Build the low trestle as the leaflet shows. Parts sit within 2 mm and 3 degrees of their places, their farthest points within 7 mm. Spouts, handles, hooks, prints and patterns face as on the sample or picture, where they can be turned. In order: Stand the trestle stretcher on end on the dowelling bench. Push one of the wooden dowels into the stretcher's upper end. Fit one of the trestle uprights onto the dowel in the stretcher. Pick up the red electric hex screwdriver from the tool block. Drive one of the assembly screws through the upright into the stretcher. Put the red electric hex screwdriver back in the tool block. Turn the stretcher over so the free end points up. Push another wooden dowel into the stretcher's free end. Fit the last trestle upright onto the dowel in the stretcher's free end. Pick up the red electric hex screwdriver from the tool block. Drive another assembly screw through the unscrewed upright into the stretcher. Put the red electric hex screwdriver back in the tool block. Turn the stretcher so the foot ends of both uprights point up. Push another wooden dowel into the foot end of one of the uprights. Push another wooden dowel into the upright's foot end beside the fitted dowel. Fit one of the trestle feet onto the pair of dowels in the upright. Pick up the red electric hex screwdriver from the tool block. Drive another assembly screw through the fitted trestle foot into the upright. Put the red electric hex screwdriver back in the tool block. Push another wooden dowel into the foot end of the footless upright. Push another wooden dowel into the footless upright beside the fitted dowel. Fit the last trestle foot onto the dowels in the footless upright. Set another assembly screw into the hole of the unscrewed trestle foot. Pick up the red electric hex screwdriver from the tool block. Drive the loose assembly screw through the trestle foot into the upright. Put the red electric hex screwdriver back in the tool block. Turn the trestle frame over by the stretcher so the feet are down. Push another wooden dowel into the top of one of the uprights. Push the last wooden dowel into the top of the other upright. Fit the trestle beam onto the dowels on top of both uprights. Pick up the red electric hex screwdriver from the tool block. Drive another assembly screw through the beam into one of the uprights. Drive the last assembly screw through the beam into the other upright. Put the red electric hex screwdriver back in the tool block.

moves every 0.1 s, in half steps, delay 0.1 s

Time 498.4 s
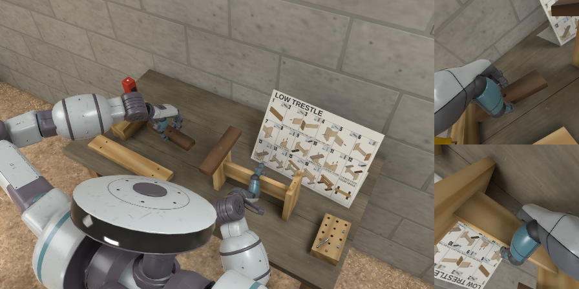C550 R523781450543484589506599515024t521529649i529581651m507566651e524818310 L441770495499600500433500426041t522473653i530412655m506411654e318703428

L559416467500528500500e520482521
L560418465498528500500e523482524
L558418465498528500500e528478527
L562420464500528500500e534476531
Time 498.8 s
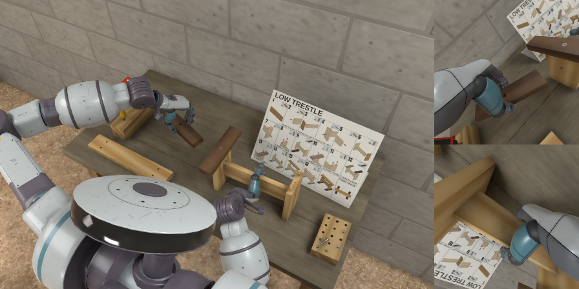C550 R523781450544483589506599515024t521529649i529581651m507566651e524818310 L452754488500600500421500439041t522473653i530412655m506411654e324699433

L569432461500528500500e541478536
Rt503543485m500493498 L577446455498530500500e548480538
L584466450498530500500e556480542
L588482449498528500500e563484546
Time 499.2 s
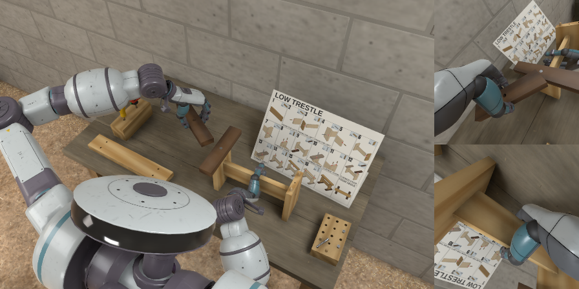C550 R523781450544484588506599515024t521529649i529581651m507567651e524818310 L468743478499600500409500458041t522473653i530412655m506411654e334694442

L591494448500528500500e569486545
L591498446500528500500e572484544
L591498446498528500500e576490545
L591500446499528498500e578494541
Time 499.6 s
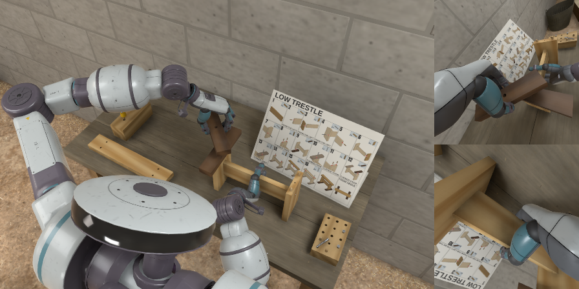C550 R523781450544484588506599515024t521529649i529581651m506567651e524818310 L488742467499600500402499479041t522473653i530412655m506411654e350691452

L591502446500528498500e583492539
L589500445500528500500e588490537
L591498446498528500500e591492534
L592500444499528498500e594498529
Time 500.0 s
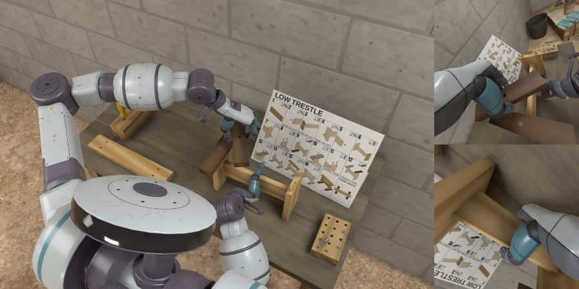C550 R523781450544484588506599515024t521529649i529581651m506567651e524819310 L511742453499600500400499503041t522473653i530412655m506411654e370689460

L591500446500526498500e597500525
Rm500491496 L589500445500526500500e598498521
L589500445500528500500e599502518
L591500446500528498500e604508513
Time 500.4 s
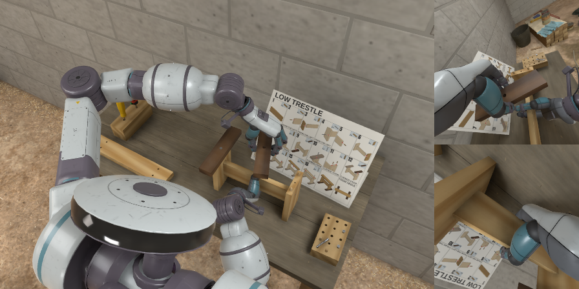C550 R523781450544484588506599515024t521529649i529581651m506566651e524819310 L528742443499600500402499521041t522473653i530412655m506411654e392689465

L591498446500528498500e607506507
L589498445499528498500e604508502
L587500447498526500500e601508498
L580498451500524500500
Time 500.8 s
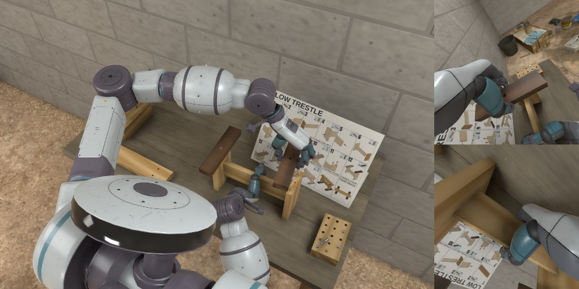C550 R523781450544484588507599515024t521529649i529581651m506566651e524818310 L548742431499600499409499541041t522473653i530412655m506411654e415691465

L562500464500518498500
L541500475500512498500
L517498490
hold
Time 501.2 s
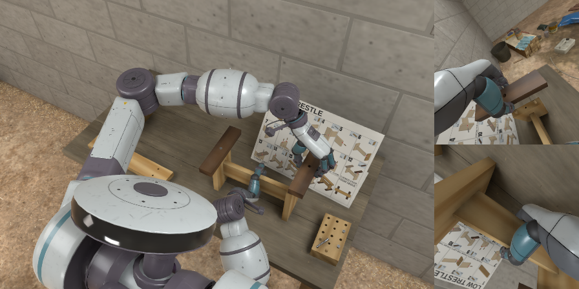C550 R523781450544484588506599515024t521529649i529581651m506566651e524818310 L558742425499600500413499550041t522473653i530412655m506411655e427693464

Lt507449479m500520493
L500498500
hold
hold
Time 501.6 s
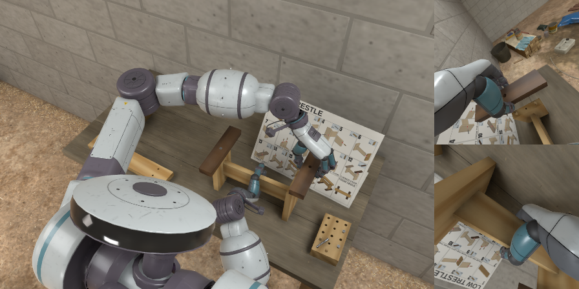C550 R523781450543484589506599515024t521529649i529581651m506566651e524818310 L558742425500600500413500550041t522473653i530412655m506412654e427693464

hold
L488506499
Rm501493498 L474512496
L462518495e464500506
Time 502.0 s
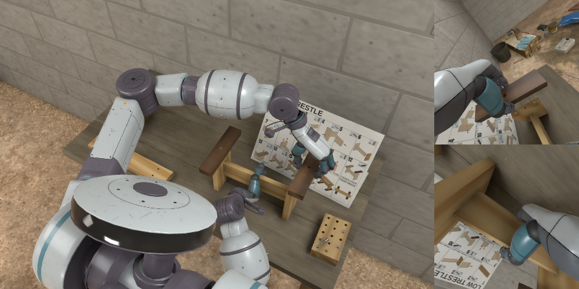C550 R523781450543484589506599515024t521529649i529581651m506566651e524818310 L555744425500600500413500550041t522473653i530412655m506412654e425694464

L458520494500498500500
L468524494
L479528495
L490524500
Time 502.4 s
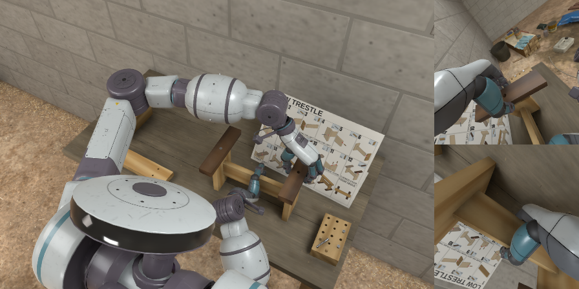C550 R523781450543483589506599515024t521529649i529581651m507567651e524818310 L548749424500600500413500549041t522473653i530412655m506412654e418695465

L498516500
L502510500
L502506500
L502506500
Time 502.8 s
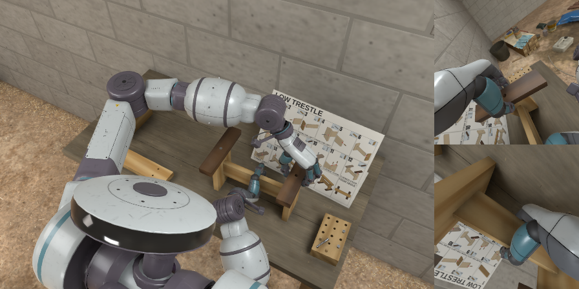C550 R523781450543484589506599515024t521529649i529581651m507567651e524818310 L548752424500600500413500549041t522473653i530412655m506412654e418697465

hold
L500504500
L500504500
hold
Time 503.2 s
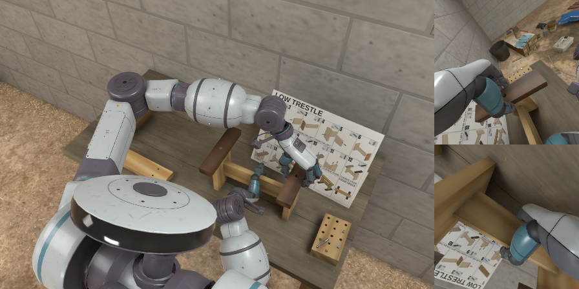C550 R523781450543483589506599515024t521529649i529581651m507567651e524818310 L548753424500600500413500549041t522473653i530412655m506412654e418697465

hold
L500502500500498500500
hold
hold
L500508500
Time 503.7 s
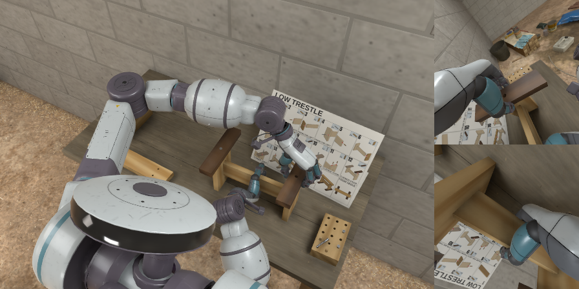C550 R523781450543483589506599515024t521529649i529581651m507567651e524818310 L548753424500600500413500549041t522473653i530412655m506412654e418698465

L500514500
L500518500
L500522502e500504500
L501526502e502508500
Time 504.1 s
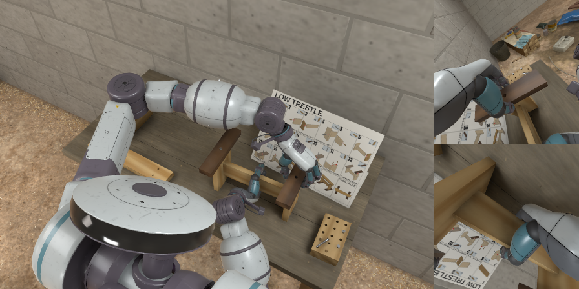C550 R523781450543483589506599516024t521529649i529581651m507567651e524818309 L548755423500600500413500549041t522473653i530412655m506412654e418698465

L501528502e502512500
Rt504543486m500491497 L500534502e502514500
L501536502e500514500
L501538502e502516500
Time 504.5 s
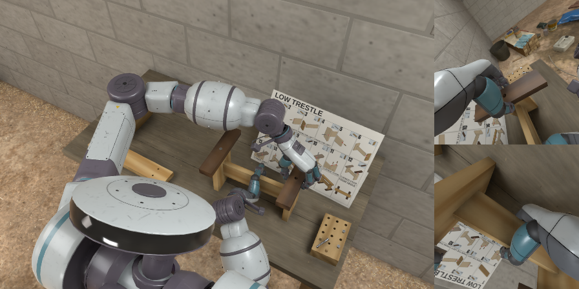C550 R523781450543483589507599516025t522529649i529581651m506567652e525818309 L548756423500600500413500549041t522474653i530413655m506412654e418699465

L500540502e502516500
L499540504e502518500
Le500514500
hold
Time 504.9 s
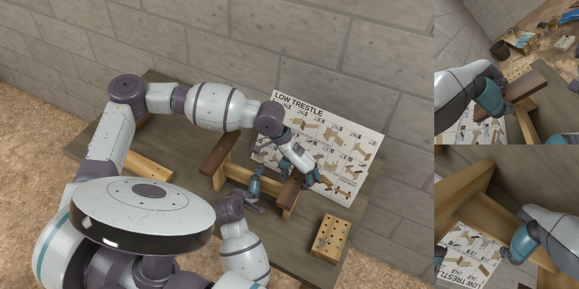C550 R523781450543483589507599516025t522529650i529581651m506567652e525819309 L548757423501600500413501548041t522474653i530413654m506413654e418699466

hold
hold
L500524502
L500514502
L500504502
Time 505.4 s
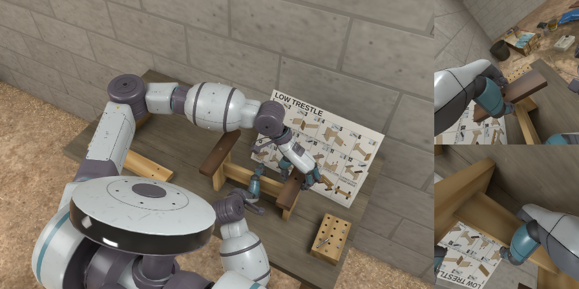C550 R523781450543483589507599516025t522529650i529581651m506567652e525818309 L548757423500600500413500549041t522474653i530413654m506413654e418699465

L500498502t503459487i499527492m501513496
L500498502t501485497i500509498m500505499
Lt500501500i501500500m499500500
Li500499500m500499500
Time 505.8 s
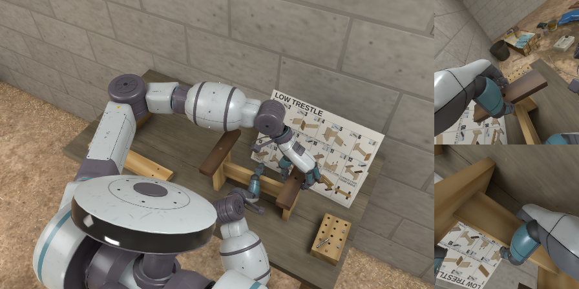C550 R523781450543483589507599515025t522529650i529581651m506567652e524818310 L548757424500600500412500548045t522476653i531411655m505411654e418700466

hold
Lt500500499i499500500
Lt500502500i500498500m500498500
Lt500506500i500494500m500493500
Lt500508500i500489500m500488500
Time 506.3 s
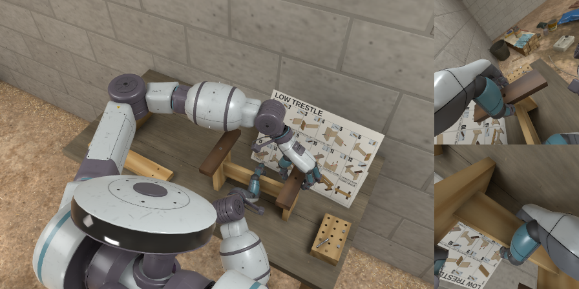C550 R523781450543483589507599515025t522529650i529581651m506567652e524818310 L548757424500600500412500548051t522479653i530408655m506408654e418699465

hold
Lt499502500i500496500m500496500
Rt503543485m501490495 Lm500501500
Li500501500
Lt500499500
Rm500492498
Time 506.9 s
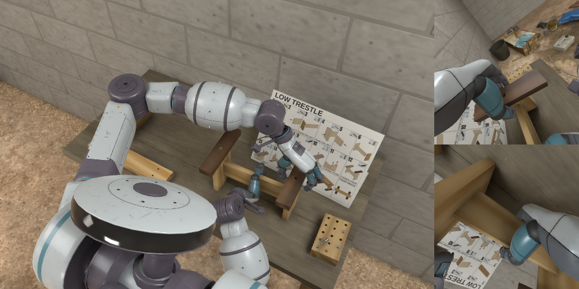C550 R523781450543483589507599515024t522529649i529581651m507567652e524818310 L548757424500600500412500548063t521484653i530401655m506400654e418699465

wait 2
L500486500
L500472500e498482500
L500456500e496472499
Rt503543486m500490496 L500450500e500472498
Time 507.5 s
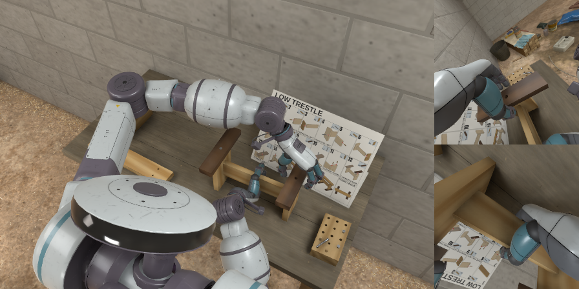C550 R523781450543483589507599515025t522529649i529581651m507567652e524818310 L548751424500600500412500548063t521484653i530401655m506400654e418696465

L500458500
L500470498
L500486500
L500496500
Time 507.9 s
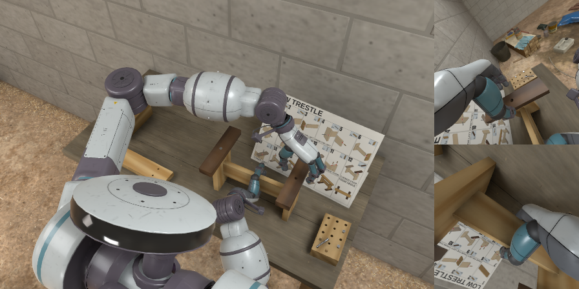C550 R523781450543483589507599515024t521529650i529581651m506567651e524818310 L548744424500600500412500548063t521484653i530401655m506400654e418693465

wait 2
Lt500501500i500499500m500501500
Lt500507501i498491501m500512496
Lt500518501i495480501m501535475
Lt500525499i493478499m502542452
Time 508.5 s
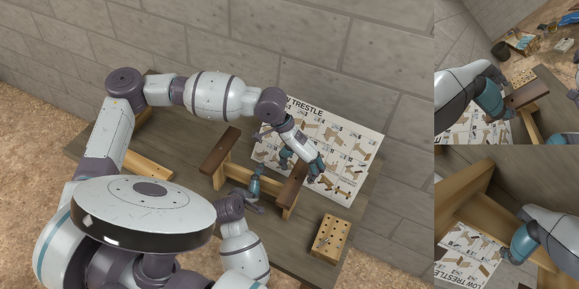C550 R523781450543483589507599515024t521529650i529581651m506567651e524818310 L548744424500600500412500548068t521492654i528390656m506418646e418693465

Lt500522498i494481497m503528448
Lm502510470
Lm501501487
Lm500500495
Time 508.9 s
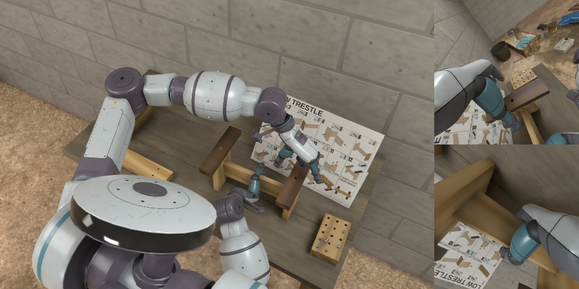C550 R523781450543483589507599515024t521529650i529581651m506567651e524818310 L548744424500600500412500548084t521513652i522371653m509446597e418693465

hold
hold
L500484500
L500466500
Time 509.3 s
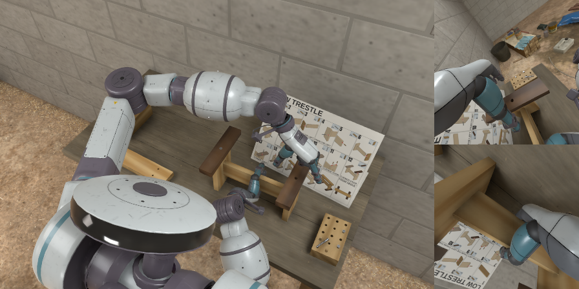C550 R523781450543483589507599515024t522529650i529581651m506567651e524818310 L548742424500600500412500548085t521514652i522371653m509445593e418692465

L500446500e499472498
L500434500e501464496
L500426500e503462495
L500430498e503468497
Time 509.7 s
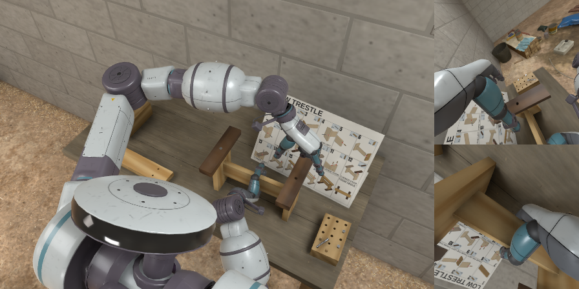C550 R523781450543483589507599515024t521529650i529581651m506567651e524819310 L548730424500600500412500548085t521514652i522371653m509445593e418686464

L500446500e503472495
L500468500
L500482500
hold
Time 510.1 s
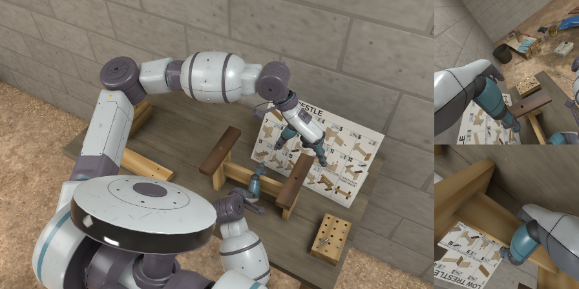C550 R523781450543483589507599515024t521529650i529581651m506566651e524818310 L548721424500600500412500548085t521514652i522371653m509445593e419681463

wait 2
L502500500
L505502495500504502500
L511508488499508504500e521498497
L519514480499512506500e534492494
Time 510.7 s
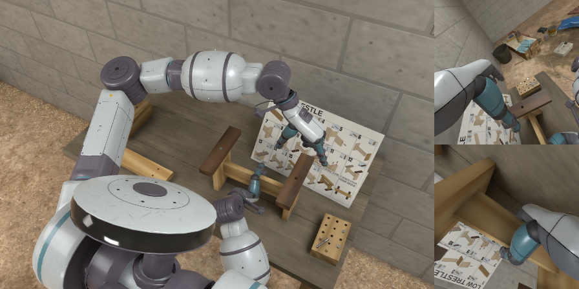C550 R523781450543483589507599515024t522529650i529581651m506566651e524819310 L549722422499600500414499551085t521514652i522371653m509445593e421681463

L526518469496518507500e547490491
L532520462496522507500e559488487
L537524456496524509500e572488482
L541524450495528511500e577486477
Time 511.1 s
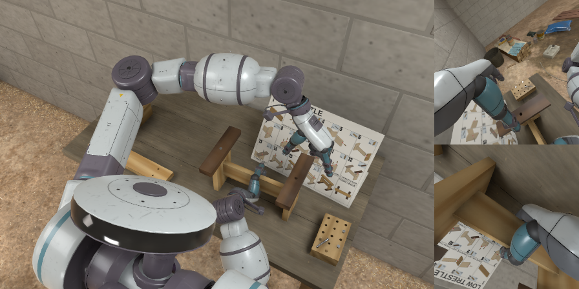C550 R523781450543483589507599515024t522529650i529581651m506566651e524818310 L555725416493600498422496562085t521514652i522371653m509445593e434679460

L542526444494530509500e585488473
L543526442494530509500e584488469
L543522442492530506500e585488465
L540522444492528506500e579490463
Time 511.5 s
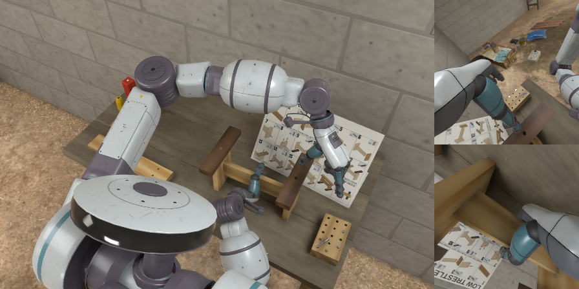C550 R523781450543483589507599515024t522529650i529581651m506566651e524819310 L564731404485599495438494578085t521514652i522371653m509445593e452676454

L537516447493524504500e570488463
L531516450493522502500e562492465
L527514457494520501500e551494469
L521510466494514501500e541496475
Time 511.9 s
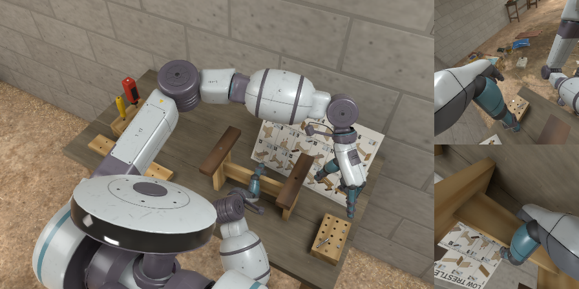C550 R523781450543483589507599515024t521529650i529581651m506566651e524819310 L572735391481598493455498589085t521514652i522371653m509445593e466675446

Rt502543485m501490495 L516504477496510501500e529494480
L507504487
L501502494
Rt502542486m500492497
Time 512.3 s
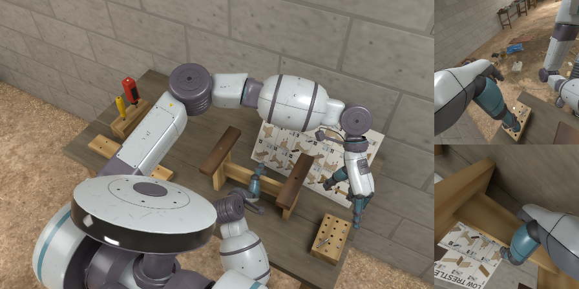C550 R523781450543483589506599515024t521529649i529581651m507565650e524818310 L574736388481598492460500591085t521514652i522371653m509445593e470674443

hold
hold
L500518500t500493501i500501500e502528507
L500540500t500490501i499504501e504548511
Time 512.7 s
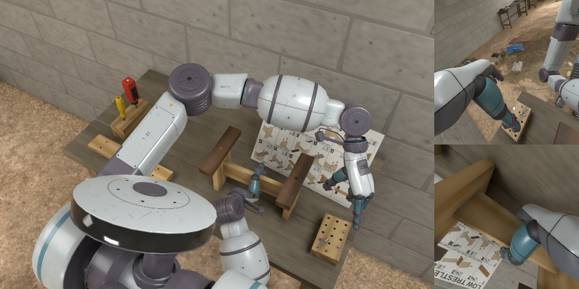C550 R523781450543483589506599515024t521529650i529581651m507566650e524818310 L574737388481598492459500591083t521512652i522371653m509445593e470676444

L502566500t500488501i499507501
L502580500t500489500i500509501
L500596498500502500500t500489500i500510501e505554505
L500596498t500489500i500510500e508548502
